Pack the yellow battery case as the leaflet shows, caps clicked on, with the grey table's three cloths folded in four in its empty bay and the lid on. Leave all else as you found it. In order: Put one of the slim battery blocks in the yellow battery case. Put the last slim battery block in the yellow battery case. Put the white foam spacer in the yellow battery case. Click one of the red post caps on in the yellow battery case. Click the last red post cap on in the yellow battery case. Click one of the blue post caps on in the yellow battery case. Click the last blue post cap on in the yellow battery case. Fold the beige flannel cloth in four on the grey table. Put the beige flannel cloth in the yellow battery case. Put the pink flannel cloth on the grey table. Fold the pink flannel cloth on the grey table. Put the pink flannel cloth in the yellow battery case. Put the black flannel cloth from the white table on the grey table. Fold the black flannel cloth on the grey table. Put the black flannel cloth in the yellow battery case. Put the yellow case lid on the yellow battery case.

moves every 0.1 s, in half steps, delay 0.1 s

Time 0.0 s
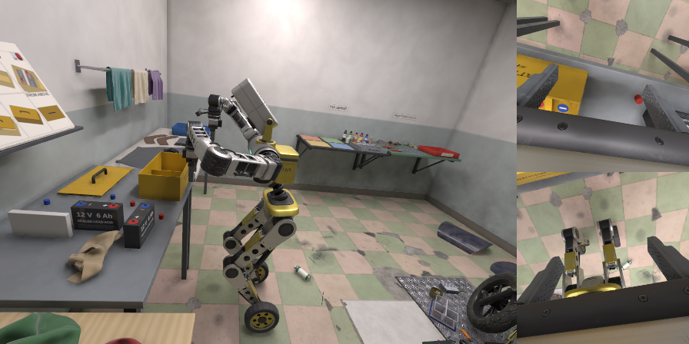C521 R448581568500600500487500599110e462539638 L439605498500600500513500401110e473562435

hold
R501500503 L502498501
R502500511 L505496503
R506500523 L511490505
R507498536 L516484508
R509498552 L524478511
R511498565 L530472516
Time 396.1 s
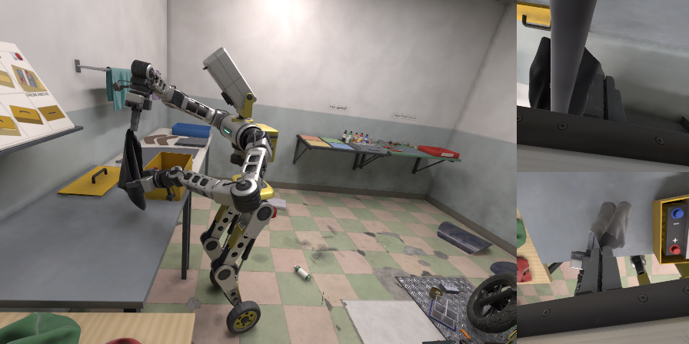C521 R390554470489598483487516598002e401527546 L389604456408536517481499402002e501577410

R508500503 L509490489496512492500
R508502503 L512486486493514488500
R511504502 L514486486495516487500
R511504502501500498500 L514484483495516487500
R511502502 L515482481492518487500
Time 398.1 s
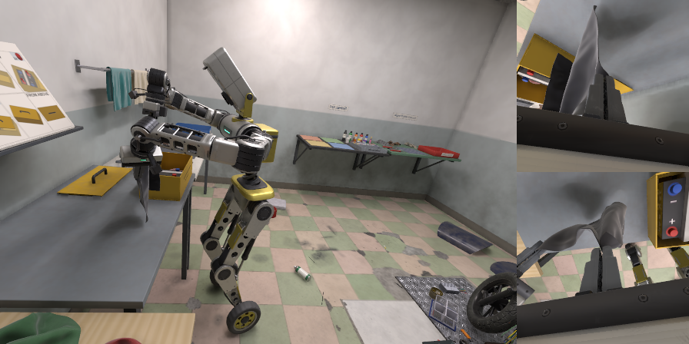C521 R404559473491599485487513598002e399529549 L409583434468585541419497442002e498545407

R518518502501500498500 L523486487479522488500
R517516504 L521484487479522488500
R517516504501500498500 L521486487480522491500
R517516504 L521486487480520491500
R518516502501500498500 L521484487481518489500
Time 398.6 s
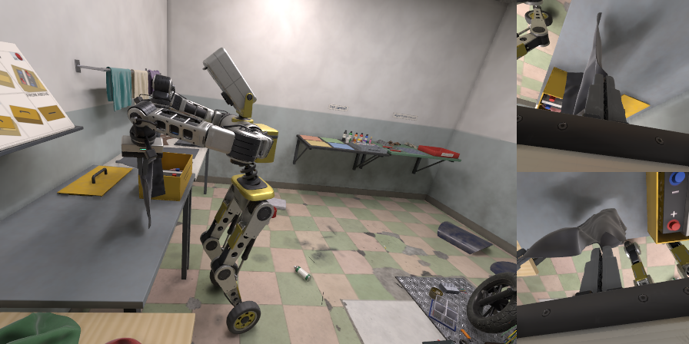C521 R409564474493599486487513598002e398532549 L415579431484595527408495461002e495539409

R515514503 L518486488482518491500
R513512502 L516488491486516493500e496478507
R512510501501500498500 L514490493487514494500
R511510502 L512490493487512494500
R508508503 L510492492490510493500
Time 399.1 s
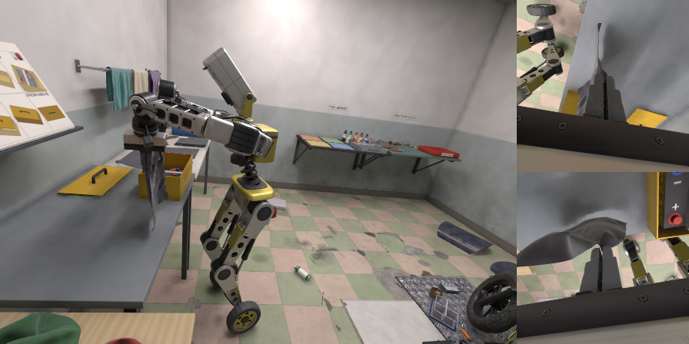C521 R413568475494599487487512598002e397533549 L420575428494599514403498477002e493534411

R506506502 L506494494493508496500
R504504501 L505496496494506498500
R504504501 L504496498496504499500
L503498499498502499500
hold
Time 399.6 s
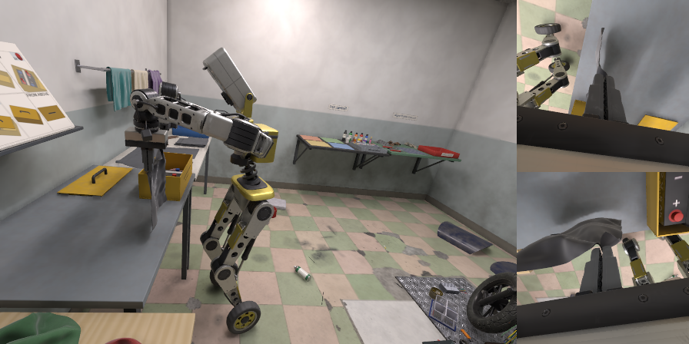C521 R415570475494599487487512598002e397534549 L422573426498600507401500483002e492533411

L500500500
hold
hold
hold
hold
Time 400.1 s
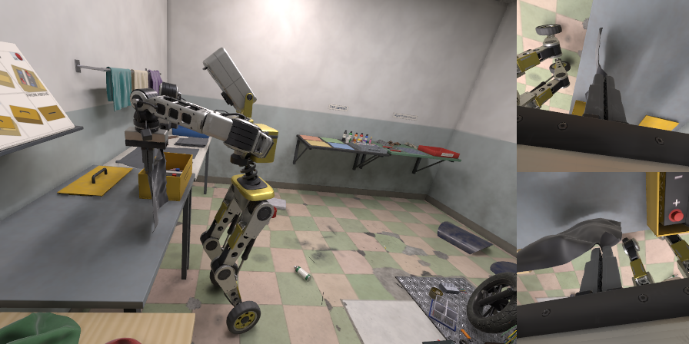C521 R415570475494599487487512598002e397534549 L422573426499600507401500484002e492532411

hold
hold
hold
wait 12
R498500499 L498500499
R496500499 L496500499
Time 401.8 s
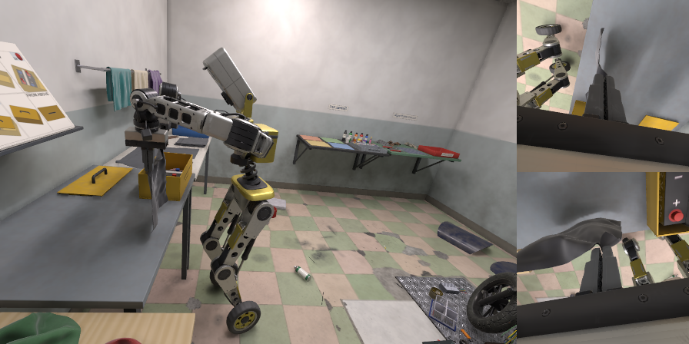C521 R415570475494599487487512598002e397534549 L422573426499600507401500484002e492532411

R491502499 L491502499
R487502498 L488502497499500502500
R485502497 L483502496
R481504497 L481502497499500502500
R475504495 L476504496
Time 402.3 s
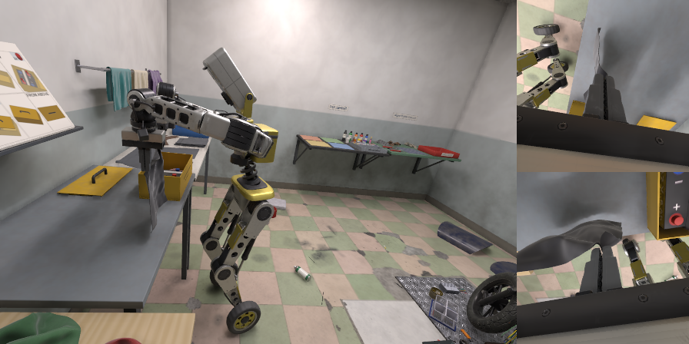C521 R412570475494599487487512598002e397535549 L419574426498600506401499484002e490532412

R472504495 L470504494498502503500
R467506495 L467504492
R463506494 L464506493498500503500
R458506491 L460506492496500502500
R455506492 L456506490496500502500e464494517
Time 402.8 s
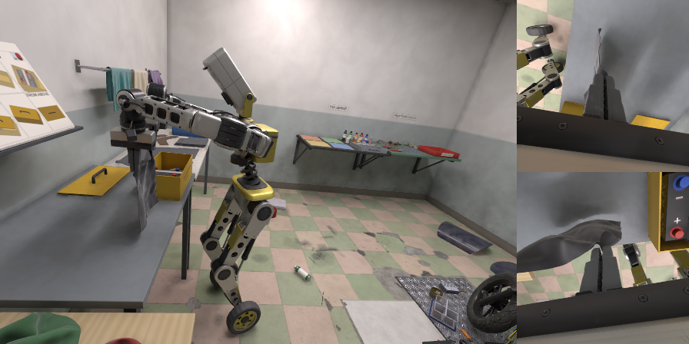C521 R404572473494599487487512598002e396536549 L411575424496600505401497484002e484533414

R452508492 L452506489497500505500e463494519
R451508491 L449506490497500505500
R453508490 L452508489497500505500
R455506492 L453508490
R457506493 L458504491498500503500
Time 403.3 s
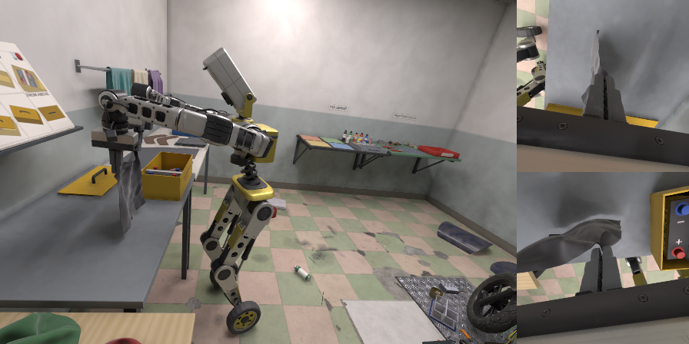C521 R391574471494599487487512598002e397538548 L398577421493600502401494484002e473533419

R461506493 L461504493496500502500
R466504494 L467504492496500502500
R470504494 L471504493498500503500
R475504495 L475504495498500503500
R479504495 L478504497
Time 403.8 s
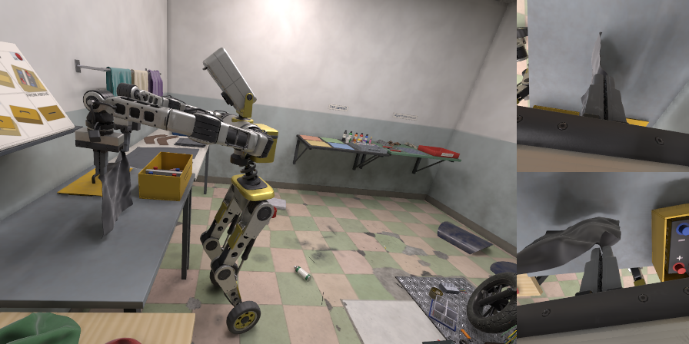C521 R380575469494599487487512598002e398538545 L387578419491600500402491484002e463534425

R482502498 L483502496499500502500
R487502498 L488502497499500502500
R491500499 L491502499
R496500499 L493500500
L498502499
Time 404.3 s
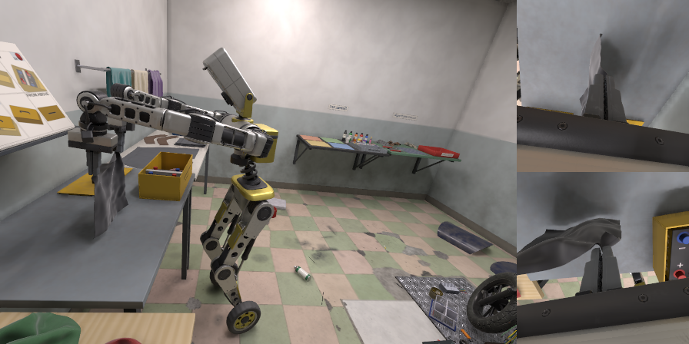C521 R376576469494599487487512598002e399539543 L383579418490599499402490484002e459535429

R503502499 L503504499
R507506500 L507506500
R509510501 L509508501
R511512502 L511512502
R515516503 L515514503
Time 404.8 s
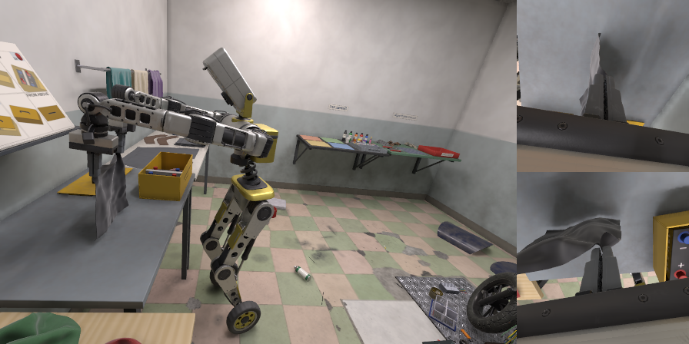C521 R377577469494599487487512598002e399539543 L384580418490599499402490484002e460536428

R518518502 L519518503e522496481
R522520503 L522520503e526498479
R527522503 L525522502
R528524505 L529524503501500498500
R531524504 L531522504
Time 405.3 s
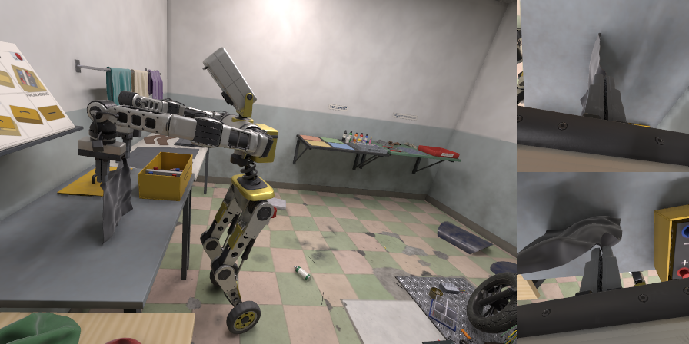C521 R382582469494599487487512598002e396542546 L389585419489599499402489484002e467536422

R531520504 L533520505501500496500
R533520505 L534522503
R533522505499498497500 L534522503499500497500
R534522503 L533522505501500496500
R533522505 L531522504
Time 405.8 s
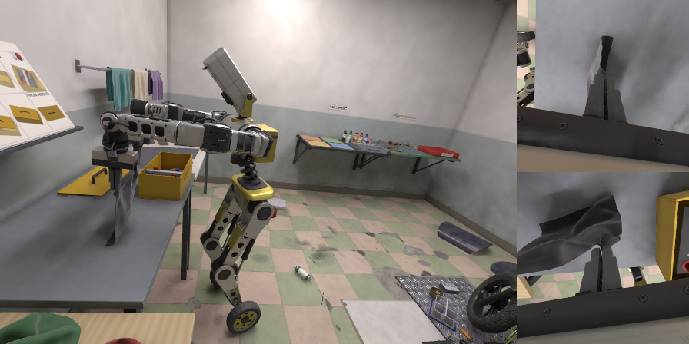C521 R391588470495599487487512598002e394545549 L398592420492600499402492484002e475538416

R531524504 L531524504502500497500
R531526504 L531524504
R531526504 L531524504501500496500e521504490
R528524505 L531526504e520500492
R528526505 L528526505499500497500
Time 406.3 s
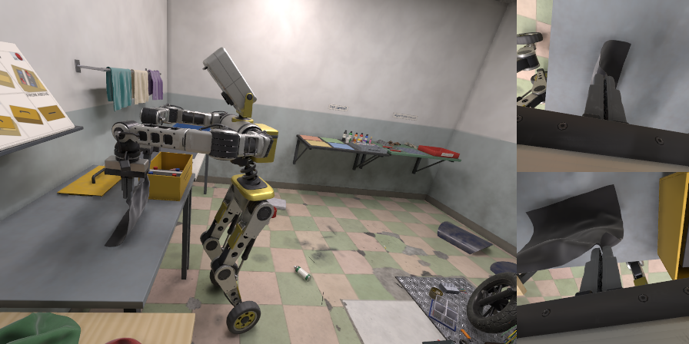C521 R400595472495599487487512598002e394548550 L407598421496600500401496484002e481541413

R529528503 L527528503
R527528503 L527530503501500498500
R525530502 L527530503
R525530502 L527528503499500497500
R527528503 L524528504
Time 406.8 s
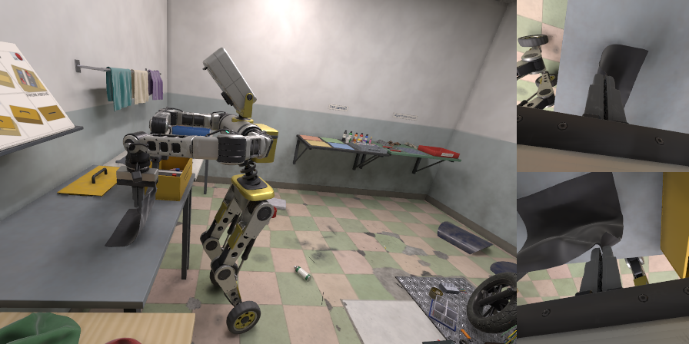C521 R408603473495599487487512598002e394552550 L415606422497600500401497484002e487543410

R524526504 L522526503501502498500
R521524502 L521524502
R518520502 L518522502501500498500
R515516503 L515518503
R511514502 L513512502499500497500
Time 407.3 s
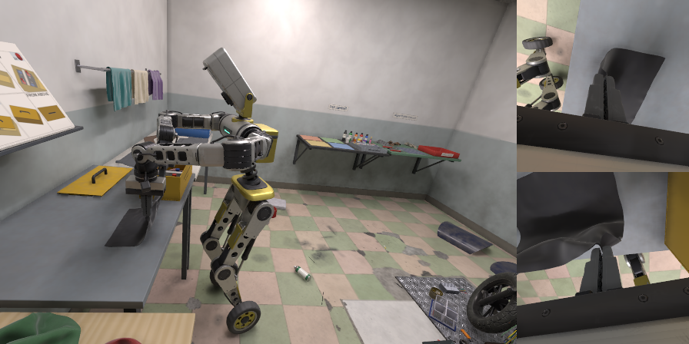C521 R414610473495599487487512598002e394556549 L421613423499600500401499484002e491546409

R509512501 L509510501
R506508502 L504508501
R504504501 L504504501
hold
R500500500 L500500500
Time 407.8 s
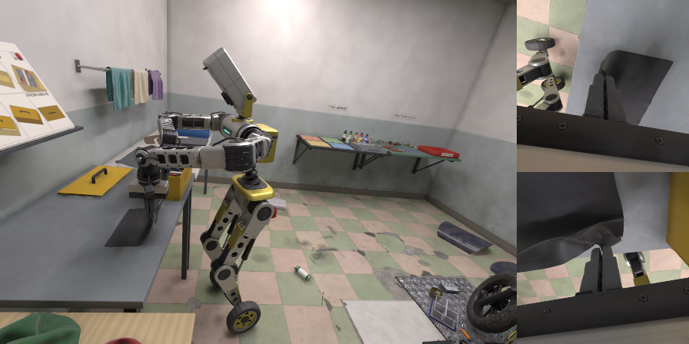C521 R416613474495599487487512598002e394557549 L423616424500600500401500484002e492547408

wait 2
R498500499 L498502499
R496502499 L496502499
R494504498 L494504498
R489506498 L492506497
R486508496 L488508497501500498500
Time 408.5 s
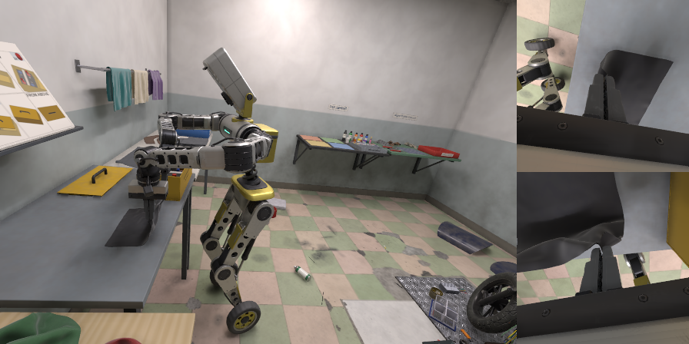C521 R415613473495599487487512598002e394557549 L422616423500600500401500484002e492547408

R482510495 L483508496
R479508495 L479508495499500497500
R475506495 L477506494499500497500
R472506495499500497500 L475504495499500497500
R470506494 L475504495499500497500e468494512
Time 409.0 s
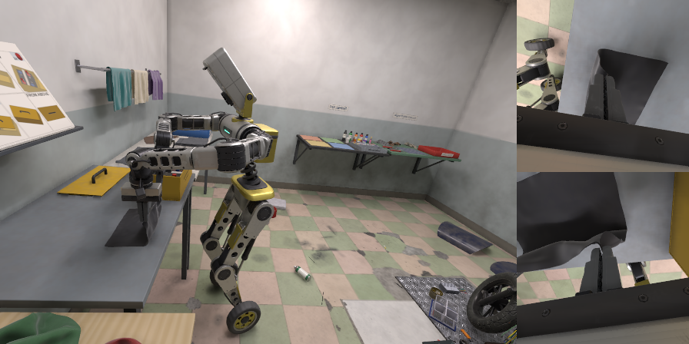C521 R410615472495599487487512598002e394558549 L418618422502600500401502484002e486548410

R471504493499500497500 L475506495
R473504494499500497500 L473504494501500498500
R473506494499500497500 L473506494501500496500
R473510494498500496500 L475510495
R473514494 L477514494499500497500
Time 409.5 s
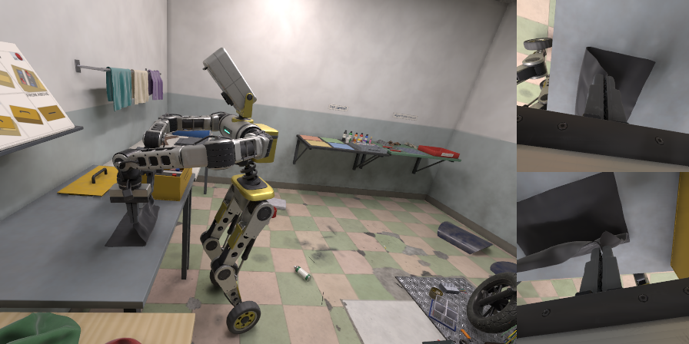C521 R402617471498599487487513598002e394560550 L410620420505600501401505484002e477549414

R475516495499500497500 L477514494499500497500
R477518494498500496500 L479514495501500496500
R476518493 L479514495
R475516495499500497500 L477516494501500498500
R477518494501500496500 L480518494501500496500
